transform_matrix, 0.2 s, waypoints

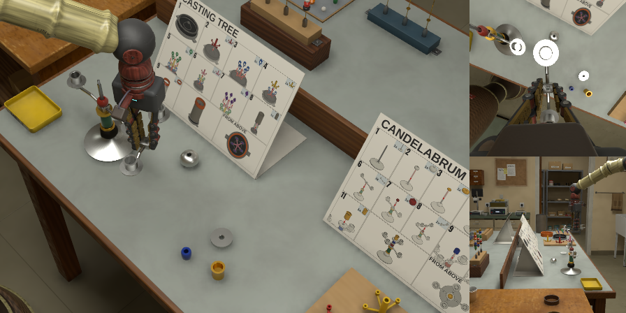R 604 -316 253, 0 2 -100, 59 -81 -1, 21. Camera 200 -1184 1382, 37 50 -78, 81 -58 1
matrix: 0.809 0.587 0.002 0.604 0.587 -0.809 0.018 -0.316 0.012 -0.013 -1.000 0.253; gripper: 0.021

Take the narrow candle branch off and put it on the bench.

matrix: 0.783 0.622 0.003 0.603 0.622 -0.783 0.006 -0.339 0.006 -0.003 -1.000 0.200; gripper: 0.012
